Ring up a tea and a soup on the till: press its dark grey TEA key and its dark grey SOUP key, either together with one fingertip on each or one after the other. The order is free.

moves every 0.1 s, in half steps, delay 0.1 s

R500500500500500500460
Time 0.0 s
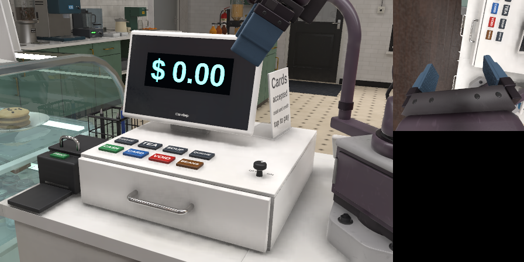C518 R517515383450586514513492599094e602449413

R494508513494504499460
R487522533486508500460
R479534556478516502460
R472542576470522505460
R466544587469526509470
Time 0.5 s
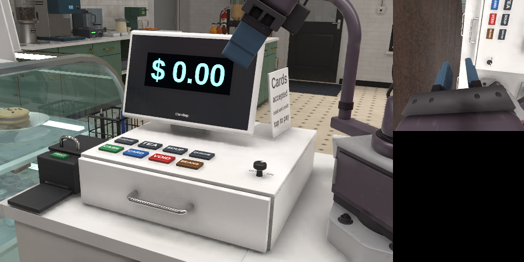C518 R513521394450586506524507597010e603449414

R465544591472530513500
R465542593478532516500
R466542595485532519500
R466544595493530519500
R466546595499528518500
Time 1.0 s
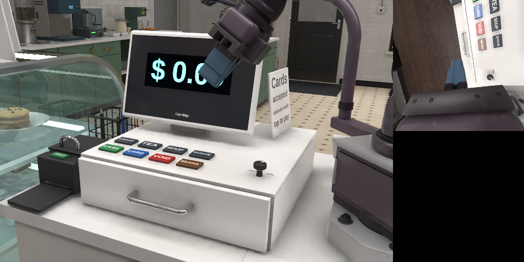C518 R504533418439579507546529584000e593448412

R465550593507526517500
R465554593515524514500
R465562591522522510500
R466568585526518510500
R471564566527512505500e380550464
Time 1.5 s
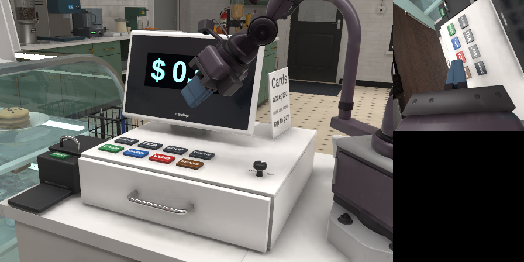C518 R495548442434569530559524577000e565454404

R477554544523508502500
R486536525514504502500
hold
R498502500502500500500
hold
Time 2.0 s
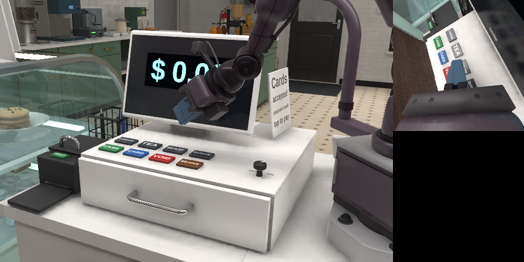C518 R493556449434564540562516577000e552461400

hold
R493516505
R482538513
R480550514
R484550511
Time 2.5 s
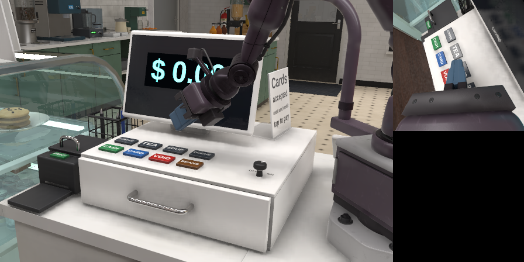C518 R490562451434564540562516577000e544466401

R491544506
R498536502
R500526500
R500516498
R500496498
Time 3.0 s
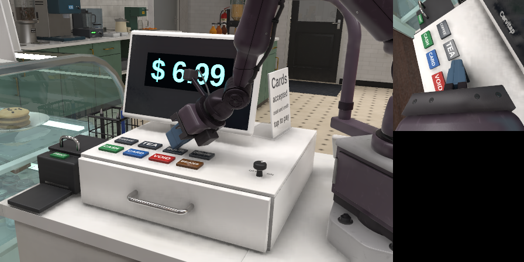C518 R489570452434564540562516577000e537473401

R500478498
R489466504
R472464513
R453474522
R440490529
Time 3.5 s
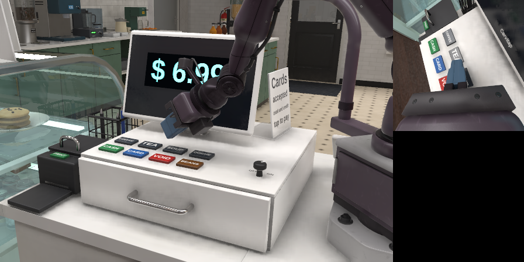C518 R483563454434564540562516577000e541470402

R446508526
R464522516
R483530509
R492532503
R498526500e485516507
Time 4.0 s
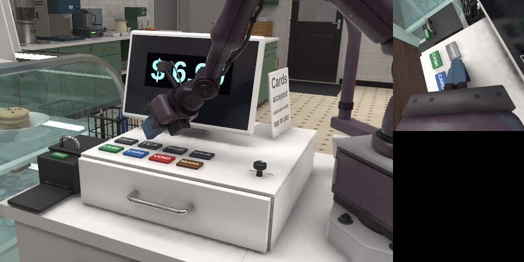C518 R474569458434564540562516577000e534476405

R500516500
R500488500
R500458500
R500452500
hold
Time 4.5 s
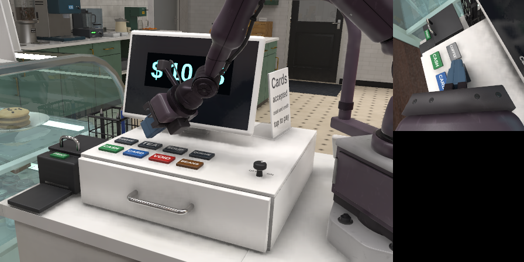C518 R474564458434564540562516577000e537473406

hold
R502500500
hold
R500500500500500500540
R497482496500500500540
R497456492502500502540
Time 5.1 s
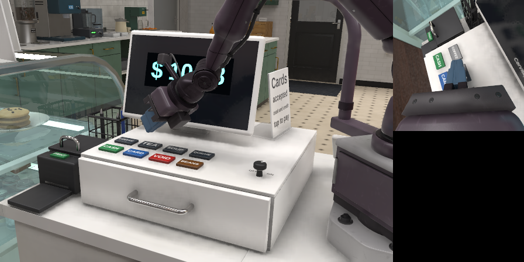C518 R474563458434564540562516577019e539471406

R497426482503500504540
R499406472503500504540
R498394466503500506525
R498394462503500506500
R498408466503500504500
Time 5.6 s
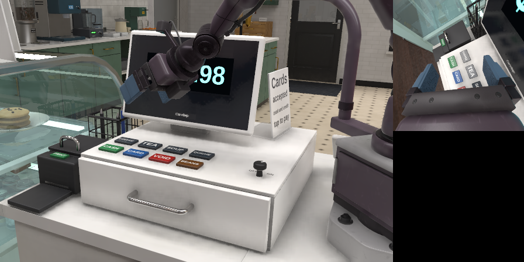C518 R474540451432560541561516577094e554460398

R498428474503500504500
R500456486
R499482494
hold
hold
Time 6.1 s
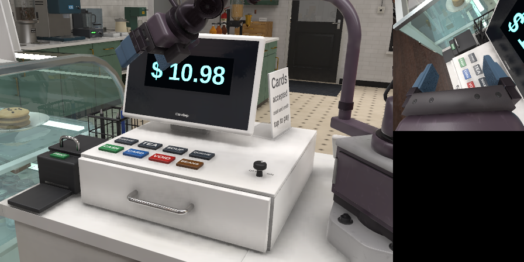C518 R474527447431559542561516577094e561457394

hold
R500500500
hold
hold
hold
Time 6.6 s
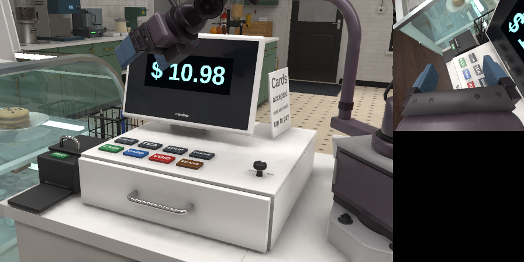C518 R474527447431559542561516577094e561457394

hold
hold
hold
hold
hold
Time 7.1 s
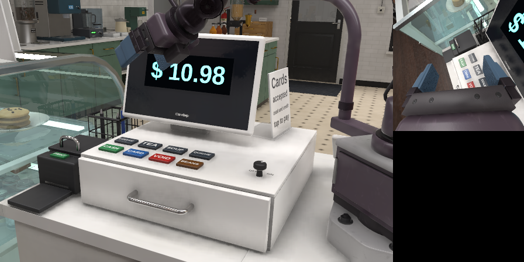C518 R474527447431559542561516577094e561457394

done
